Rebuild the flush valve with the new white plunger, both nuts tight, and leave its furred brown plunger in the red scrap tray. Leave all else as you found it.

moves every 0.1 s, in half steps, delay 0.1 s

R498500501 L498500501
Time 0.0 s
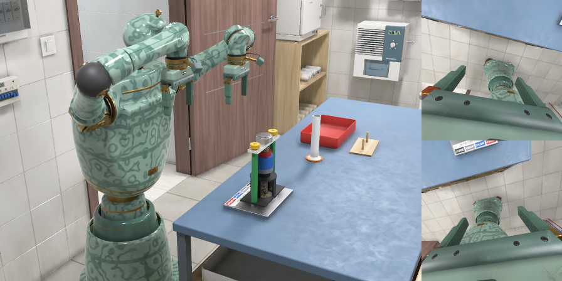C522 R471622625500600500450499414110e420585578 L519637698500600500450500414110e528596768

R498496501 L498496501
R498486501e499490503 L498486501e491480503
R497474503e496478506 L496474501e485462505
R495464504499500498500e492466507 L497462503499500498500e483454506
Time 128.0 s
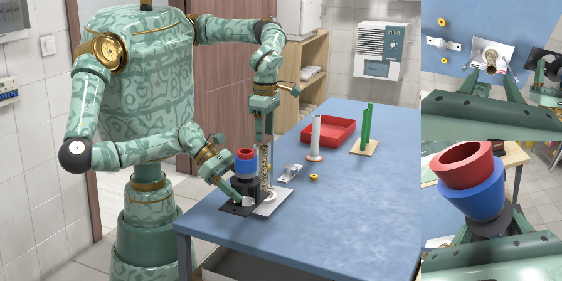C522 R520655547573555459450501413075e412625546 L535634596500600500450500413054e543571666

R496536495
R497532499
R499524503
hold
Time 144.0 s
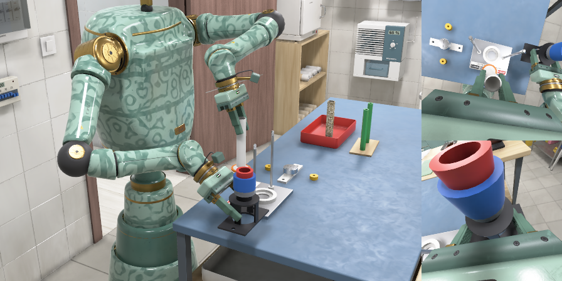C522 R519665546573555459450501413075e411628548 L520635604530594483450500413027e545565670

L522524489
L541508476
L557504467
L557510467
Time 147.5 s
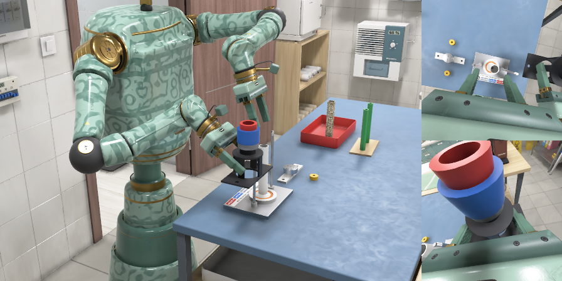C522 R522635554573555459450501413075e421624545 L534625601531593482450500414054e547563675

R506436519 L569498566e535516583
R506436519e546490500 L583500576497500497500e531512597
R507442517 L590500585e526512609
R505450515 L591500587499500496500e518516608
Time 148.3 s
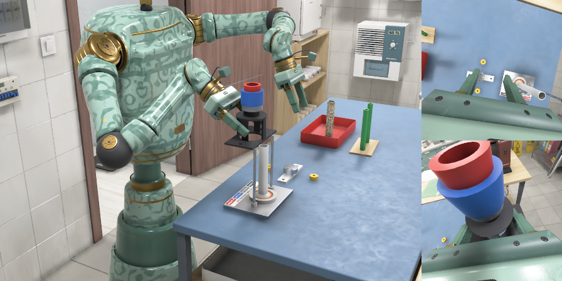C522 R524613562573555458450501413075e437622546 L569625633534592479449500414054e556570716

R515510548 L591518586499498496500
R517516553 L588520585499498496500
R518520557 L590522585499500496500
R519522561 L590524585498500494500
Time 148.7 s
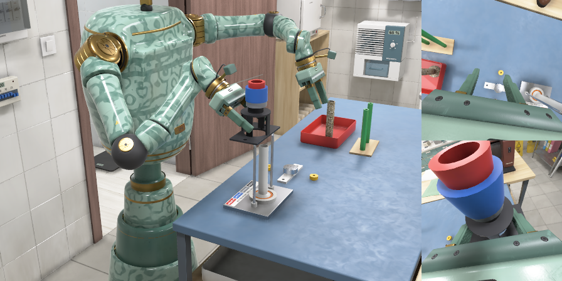C522 R528615571573555458450501414075e445626553 L588629652536591479450500414054e553576733

R519522561e532516542 L590524585
R519520561e529512539 L590524585497500497500
R518520557e527512540 L588522583497500497500
R517520553e525514538 L587524581498500494500
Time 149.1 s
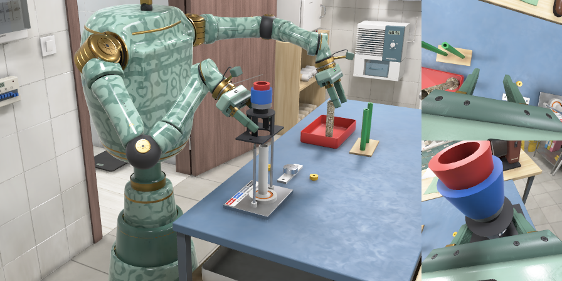C522 R533620584573555458450501414075e452630563 L608634670538590477449500414054e549579743

R514516544e520510531 L581520577
R510510532 L572518567499500496500
R504504518500498500500 L556514551
L538510534
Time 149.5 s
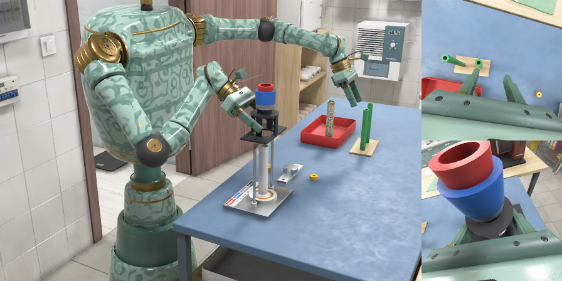C522 R536624593573555458450501414075e457632570 L626639687541588476449500414054e548582745

L519504515499500498500
hold
hold
hold
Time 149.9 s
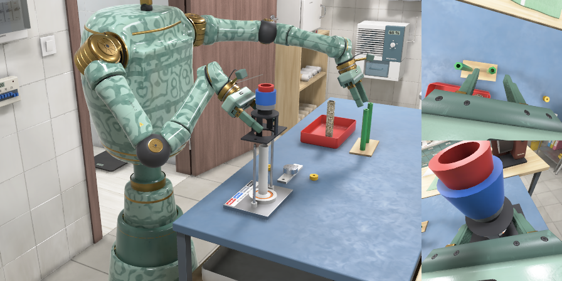C522 R536624594573555459450501413075e457632570 L632641692541588476449500414054e549584744

hold
hold
hold
L497498499
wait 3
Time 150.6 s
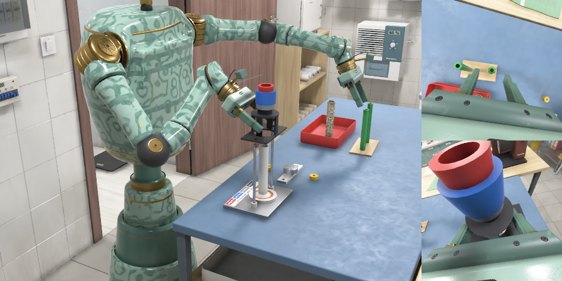C522 R536624594573555459450501413075e457632570 L632640692541588476449500414054e549584744

R498500501
R498504501500502500500
R498506501
R498508501
R498510501
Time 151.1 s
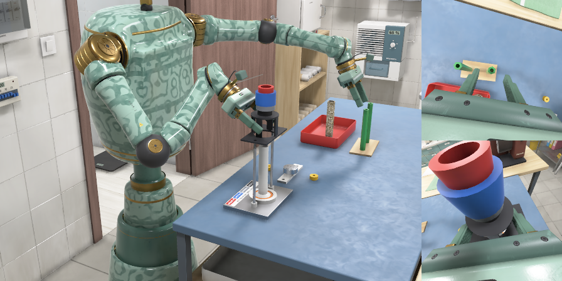C522 R536625594572555458450501414075e457633570 L632640692541588476449500414054e549584744

R498510501
R497508499
R498508501
R498510501
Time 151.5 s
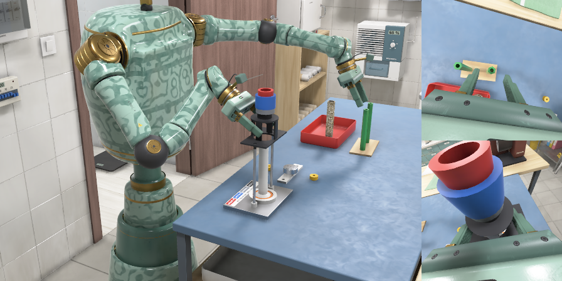C522 R536628594572555458450501414075e456633569 L632640692541588476449500414054e549584744

R498510501
R498508501
R498508501
R500510500
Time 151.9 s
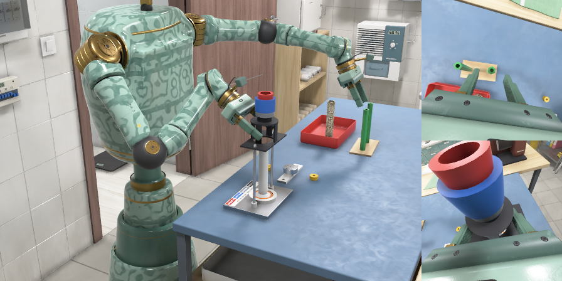C522 R536630594572555458450501414075e455633569 L632640692541588476449500414054e549584744

R500510500
R497506499
hold
R498498501
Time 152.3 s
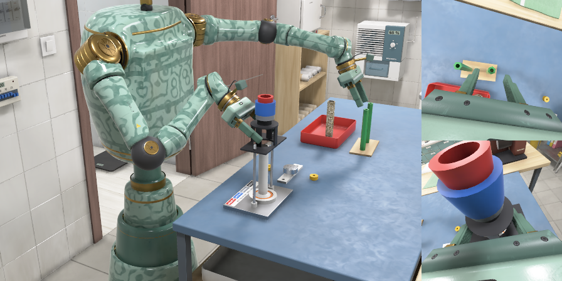C522 R536632594572555458450501414075e454633568 L632640692541588476449500414054e549584744

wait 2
R500518500e497496490
R500538500e489496485
R498554501e482500485
R496566501e481502487
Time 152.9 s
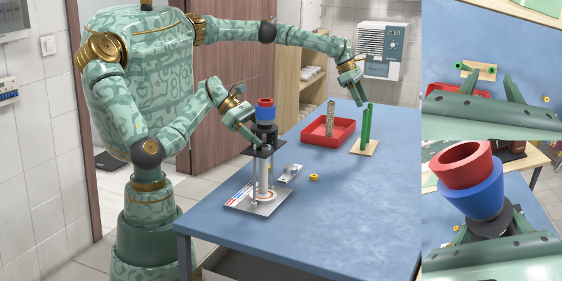C522 R536636594572555458450501414075e453633566 L632640692541588476449500414054e549584744

R498568501e482504489
R497560499e486504494
R498544501e491502497
R498530501e495502497
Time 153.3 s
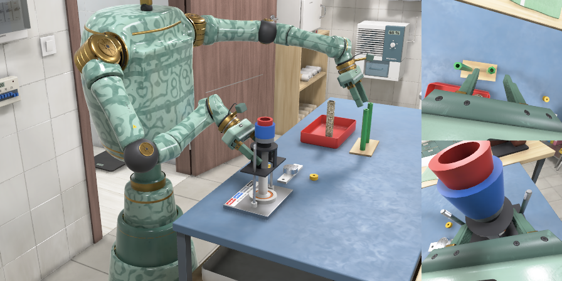C522 R536650594572555458450501414075e449634564 L632640692541588476449500414054e549584744

R498514501e497500499
hold
hold
hold
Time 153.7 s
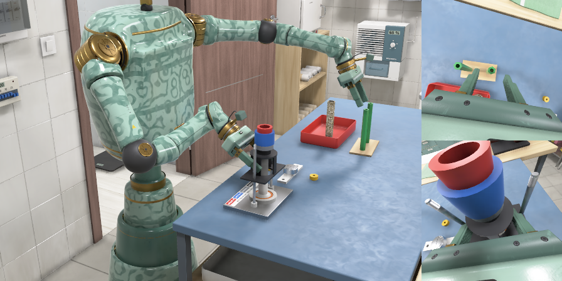C522 R536654594572555459450501414075e448634564 L632640692541588476449500414054e549584744

R500514500
R500532500
R498544501499500498500
R498548501
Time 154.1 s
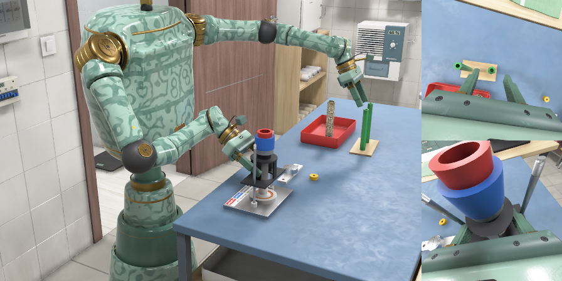C522 R536659594572555458450501414075e448634564 L632640692541588476449500414054e549584744

R498550501e498502501
R498548501e501502502
R498538501e499502503
R498526501
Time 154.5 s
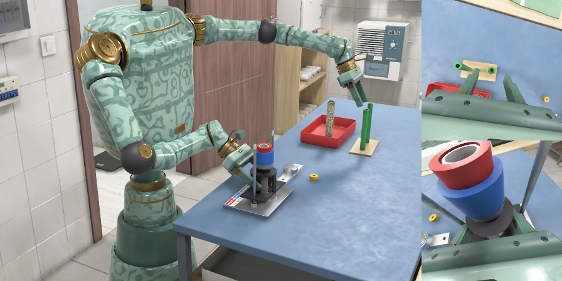C522 R536670594573555458450501414075e447635565 L632640692541588476449500414054e549584744

R498512501
hold
hold
R500498500
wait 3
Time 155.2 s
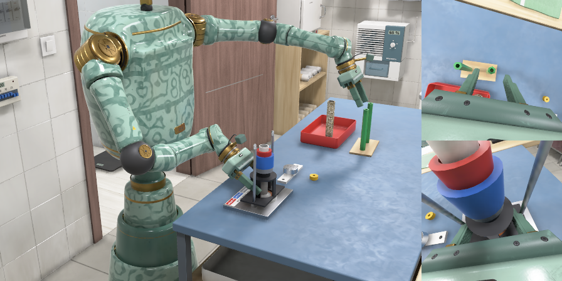C522 R536673594573555459450501414075e447636565 L632640692541588476449500414054e549584744

R498498501500500500510 L505514496500500500480
R494498502 L514530491
R477496514 L519542488500498500500
R457492524 L521544487
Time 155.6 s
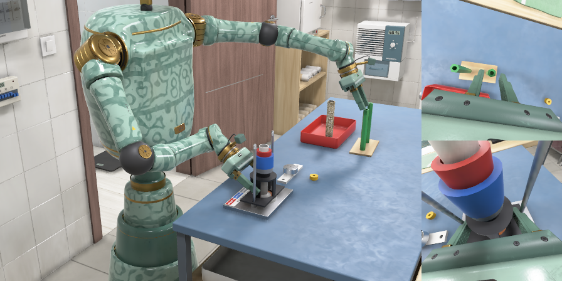C522 R535672595573555458450501414085e446636565 L634645690541588476449500414034e550585741

R445486530e469518508 L516536491
R441484527501502502500e468516506 L511526494
R444490509504502507500 L505514496
R446496488509500514500
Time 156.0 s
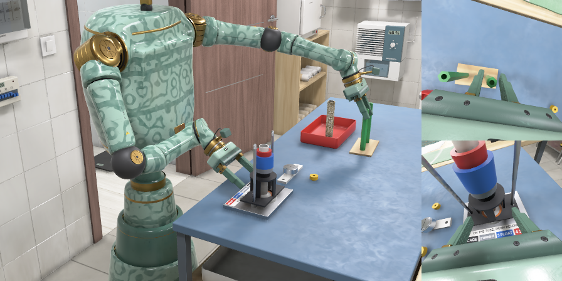C522 R523670600572556459449501414085e440639567 L637652689541588476450500413034e552589735

R442502464514500523500
R440504444515500529500e454474448
R437498428519500532500e453456431
R438488413519500534500e450440423
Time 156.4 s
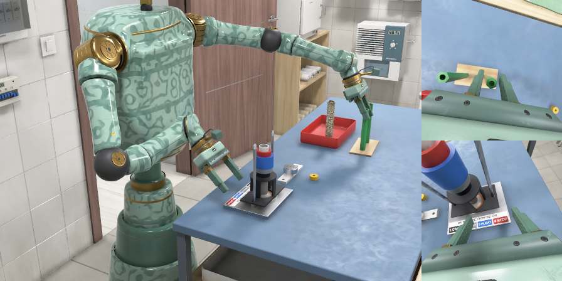C522 R511670591561572466450501414085e430637559 L637652688542588476450500413034e552590734

R449474405516500531500e453428425
R464458400514500525500e459420431
R475448397512502519500e462416439
R480442393510502518500
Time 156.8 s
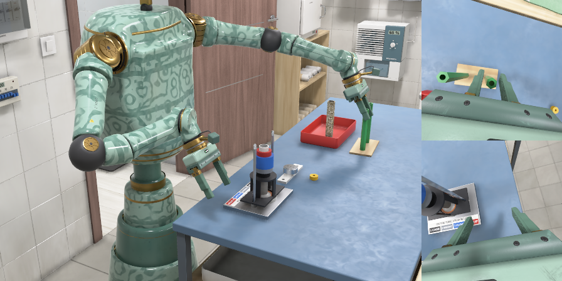C522 R501663571545586475450501413085e420622543 L637652688542588476450500413034e552590734

R482438392510500518500
R481438395509500516500
R483442400509500514500
R485450413509500514500
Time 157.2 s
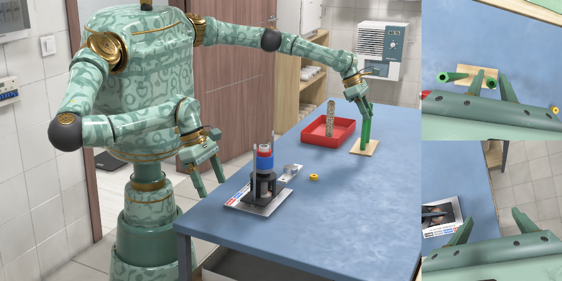C522 R497650548534592481450500413085e412605534 L637652688542588476450500413034e552590734

R487462433506502511500
R491472452504502507500
R497484476
R498496492501500502500
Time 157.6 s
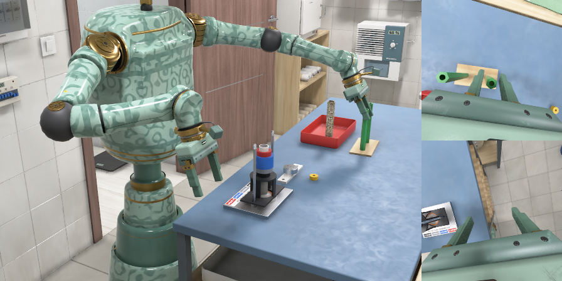C522 R495643535527595485450501414085e409597532 L637652688542588476450500413034e552590734

R498500501
hold
L500498500500500500466
hold
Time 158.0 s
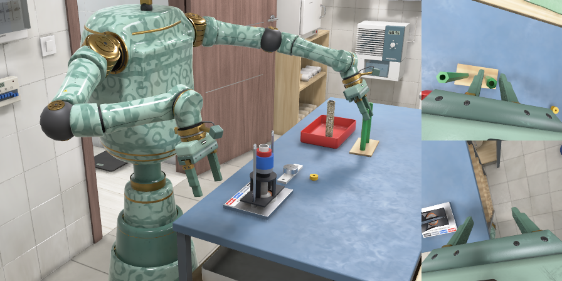C522 R495643535526595485450501414085e409597531 L637652688542588476450500413034e552590734

hold
hold
L498496501
L500474500
L500448500
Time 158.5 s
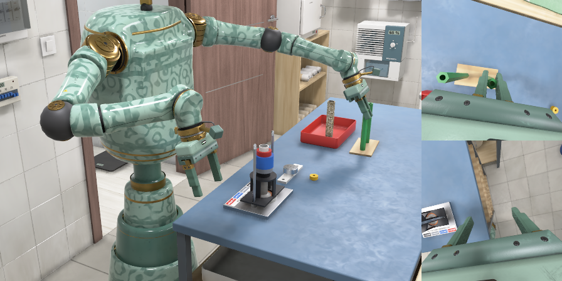C522 R495643535526595485450501414085e409597531 L637652688542588476450500413017e552589734

L497430499
L495424497
L486426488
L475432474500502500500
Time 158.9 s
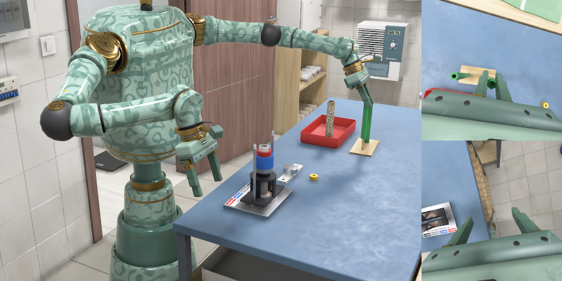C522 R495643535526595485450501414085e409597531 L637639688542588476450500413017e552584737

L463430462500504500500
L451424451501506502500e500464506
L444418444501506502500e501460502
L441414441501506502500
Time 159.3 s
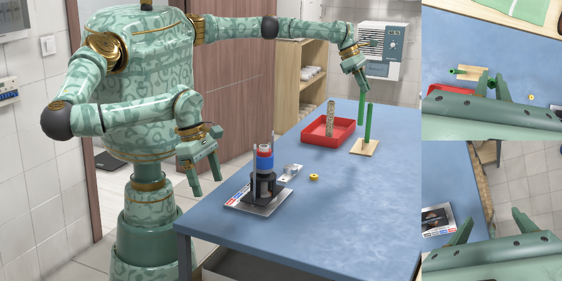C522 R495643535526595485450501414085e409597531 L629624680541588475448501415017e551578739

L439412440501506502500
L438410438501506502500
L441414439501506502500
L443420440501506502500
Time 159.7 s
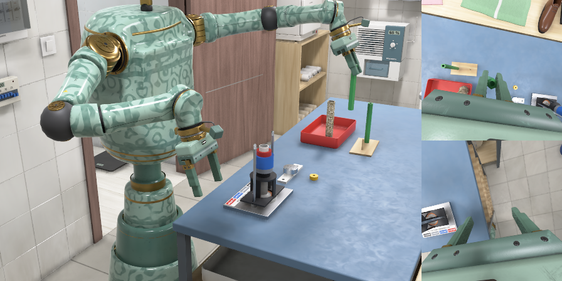C522 R495643535526595485450501414085e409597531 L616605667540588474445501417017e552569738

L445434446498506501500
L448450447500506500500
L444468444501506502500
L438484438501506502500
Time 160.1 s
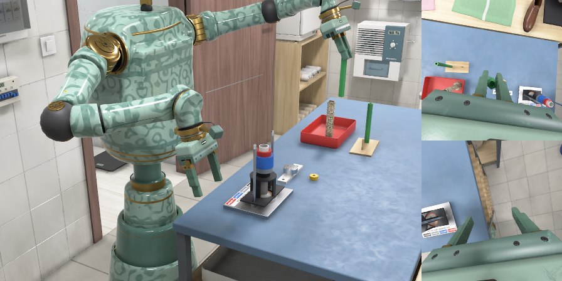C522 R495643535526595485450501414085e409597531 L605590655538588473441500419017e552562732

L429498428
L420506421500506500500
L414512416501508502500e504480446
L414514414501506502500
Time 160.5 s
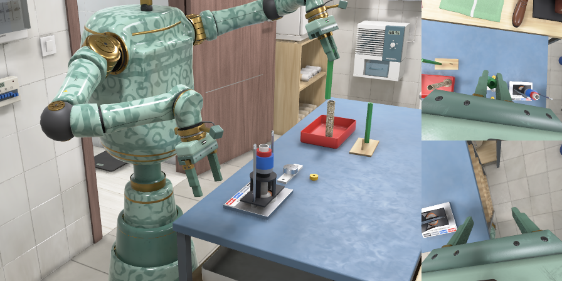C522 R495643535526595485450501414085e409597531 L590589640537589472438501421017e554558723

L413514412498506501500
L413514412498508501500
L414514414501508502500
L412514415501506502500
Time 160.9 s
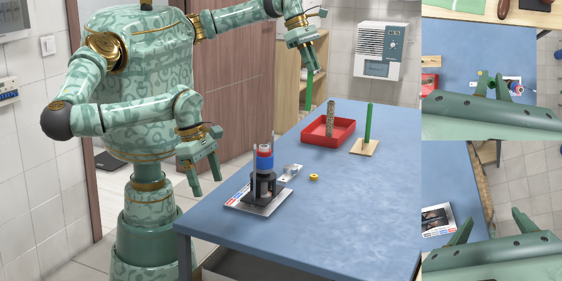C522 R495643535526595485450501414085e409597531 L571593621535589470434500425017e554554708

L412514415500506500500
L412514415500506500500
L414514414499506503500
L414512416499506503500
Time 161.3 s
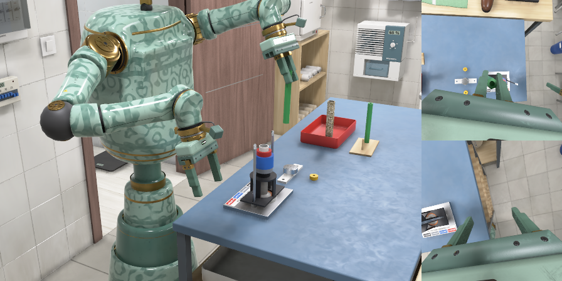C522 R495643535526595485450501414085e409597531 L552596602533589469431501427017e549551689

L421512422500506500500
L429510430500506500500
L447508446498506501500
L463506463
